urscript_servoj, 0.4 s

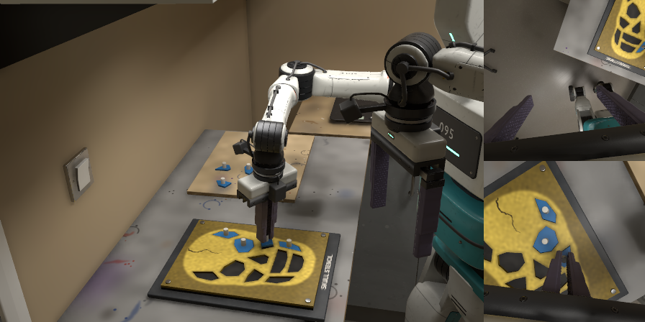R joints 95 28 -94 93 89 -93 133, 490 -135 48, 4 -11 -99, -93 -37 0, 10. L joints 152 45 -122 103 133 -98 49, 374 234 289, 0 0 -100, 0 -100 0, 128. Torso joints 368. Base. Camera 754 873 779, -19 -87 -46, -97 24 -6
servoj([1.6557, 0.4850, -1.6464, 1.6189, 1.5562, -1.6161, 2.3185]) # right
rq_move(234) # right
servoj([2.6564, 0.7771, -2.1265, 1.7920, 2.3234, -1.7060, 0.8527]) # left
rq_move(0) # left
set_torso([0.368])
set_base([0.000, 0.000, 0.0000])

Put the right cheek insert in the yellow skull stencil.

servoj([1.6454, 0.4810, -1.6498, 1.6085, 1.5541, -1.6125, 2.3120]) # right
rq_move(255) # right
set_base([0.000, 0.000, -0.0001])
